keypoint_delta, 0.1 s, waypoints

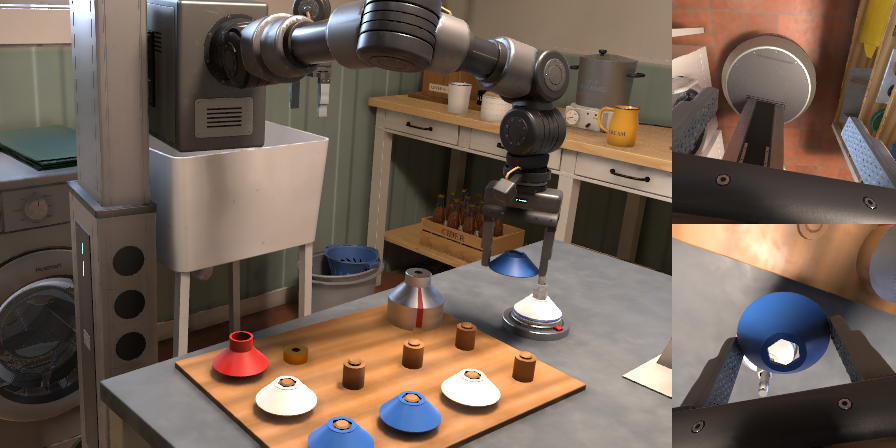R 302 406 1121, 0 100 0, -93 0 35, 77. L -47 274 1686, 0 100 0, 53 0 -85, 110. Base. Camera 536, 2 30 95, 100 -6 0

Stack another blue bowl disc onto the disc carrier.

R515496513496500505504500494 L500500501500500499500500499 B500500500
